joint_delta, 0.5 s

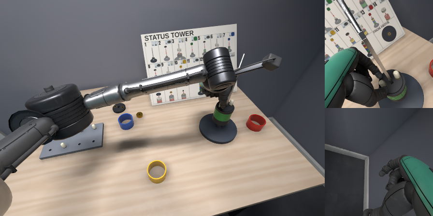R joints 81 75 -51 49 91 -70 -31, 534 -661 965, 0 0 -100, 100 1 0, 49, tips 15 3 124, 15 90 125, 6 44 74, -10 41 66, -22 39 59. L joints 80 16 -73 97 36 -84 89, 554 -84 908, 5 -28 -96, -99 -15 -1, 8, tips 15 -30 124, 15 -64 126, 7 -44 74, -10 -41 65, -22 -39 59. Torso joints 202. Base. Head 12 35. Camera 162 18 1251, 68 17 -71, 20 -98 -4

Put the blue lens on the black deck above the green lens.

R366674467840608612669499t500500500i500499500m500500500r500500499l500500500 L498628543588566521438521t500517500i500484500m500500500r500500501l501500500 B500500500
